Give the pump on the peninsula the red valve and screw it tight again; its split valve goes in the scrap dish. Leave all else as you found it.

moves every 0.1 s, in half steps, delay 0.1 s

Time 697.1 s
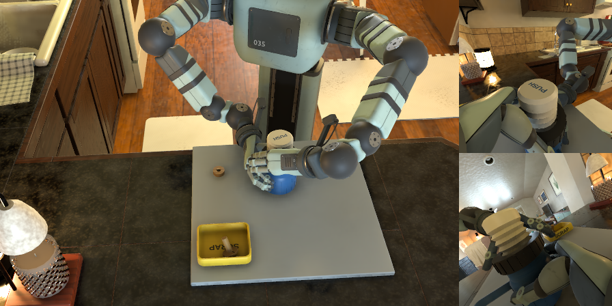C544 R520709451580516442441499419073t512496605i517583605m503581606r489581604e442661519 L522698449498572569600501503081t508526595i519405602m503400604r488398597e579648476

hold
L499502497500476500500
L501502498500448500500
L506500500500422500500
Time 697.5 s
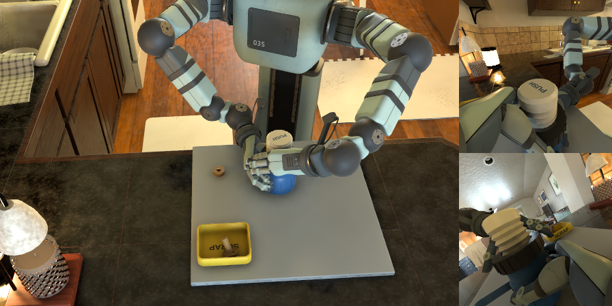C544 R520709451580516442441499419073t512496605i517583605m503581606r489581604e442661519 L521698449489572569599500515081t508523597i519407603m503402604r488398597e582646477

L506500502500406500500e643460574
L503502503498400499500
L500504504499400497500
L499504504499400497500
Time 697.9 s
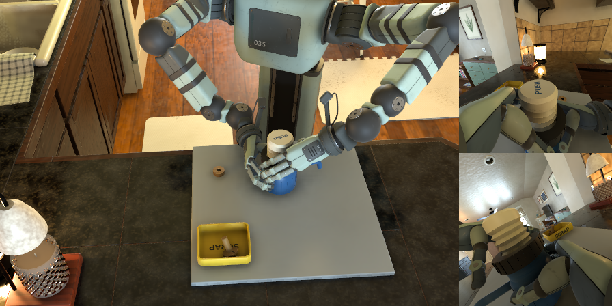C544 R520709451580516442441498419073t512496605i517583605m503581606r489581604e442661519 L522697449448572546566501575081t508523597i519407603m503402604r488398597e603636489

L499504502499400497500
L498502499499410497500e531480540
L499502497499422497500i500494497e506478524
L498502495499428497500i499494497e483474510
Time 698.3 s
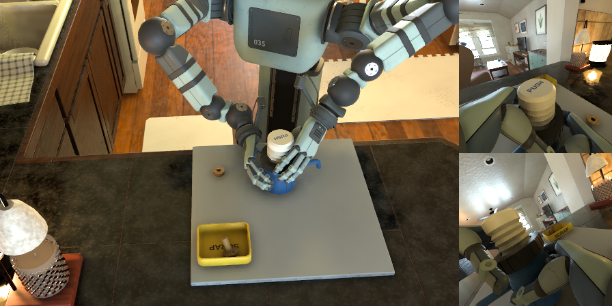C544 R520709451580516442441498419073t512496605i517583605m503581606r489581604e442661519 L522697451431572503505500600081t508523597i519407602m503402604r488398597e605628497

L498500495500434500500i498494497
L497498497500438500500i499498499
L497498501500440500500i500501500
L495498502501436498500i501502501
